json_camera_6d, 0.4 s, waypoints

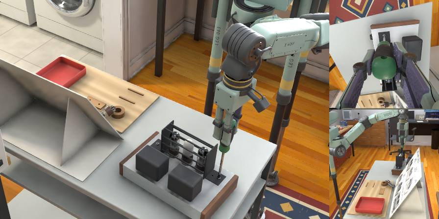R 150 51 1201, -5 76 65, -69 45 -57, 31. Base. Camera 1037, 4 -76 -65
{"arm": {"position": [0.150, 0.051, 1.201], "rotation": [0.724, 0.478, -0.498, -0.688, 0.446, -0.572], "gripper": 0.031}, "base": [0.000, 0.000, 0.000]}

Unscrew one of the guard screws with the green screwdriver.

{"arm": {"position": [0.150, 0.051, 1.203], "rotation": [0.981, -0.094, 0.172, 0.192, 0.642, -0.742], "gripper": 0.019}, "base": [0.000, 0.000, 0.000]}
